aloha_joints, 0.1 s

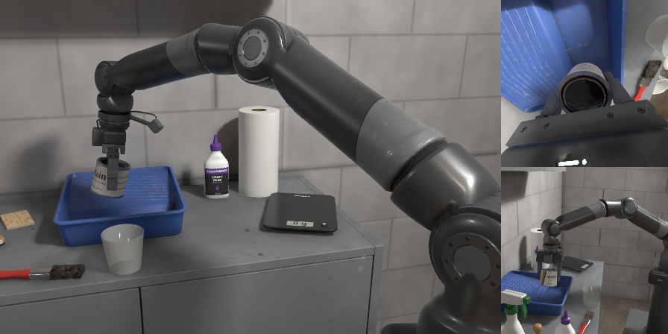R joints 51 57 18 50 -10 70 -52, 628 -529 122, 12 2 -99, -23 97 -1, 73. Camera 356 489 472, -3 -95 -30, -100 4 0
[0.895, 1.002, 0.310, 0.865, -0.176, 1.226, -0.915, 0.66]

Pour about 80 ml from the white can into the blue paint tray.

[0.895, 1.001, 0.310, 0.865, -0.176, 1.227, -0.915, 0.61]
